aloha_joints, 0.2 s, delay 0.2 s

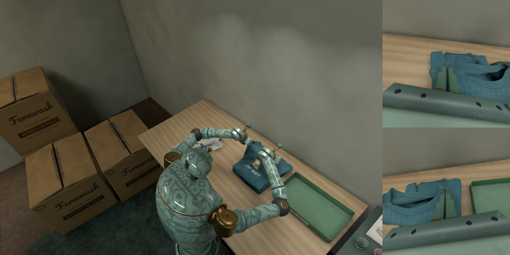R joints 84 20 -64 91 71 -100 -97, 662 -71 201, 66 10 -75, 15 -99 -1, 2. L joints 87 32 -70 95 75 -93 -100, 662 133 199, 66 -9 -75, -14 -99 0, 4. Torso joints 267. Base. Camera -204 -649 1428, 34 66 -67, 81 -57 -14
[1.525, 0.551, -1.220, 1.666, 1.302, -1.623, -1.744, 0.03, 1.465, 0.358, -1.123, 1.581, 1.244, -1.749, -1.698, 0.02, 0.267, 0.000, 0.000, 0.000]

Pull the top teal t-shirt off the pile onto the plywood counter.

[1.632, 0.614, -1.209, 1.856, 1.498, -1.820, -1.566, 0.04, 1.556, 0.405, -1.110, 1.771, 1.458, -1.978, -1.488, 0.03, 0.267, 0.000, 0.000, 0.000]
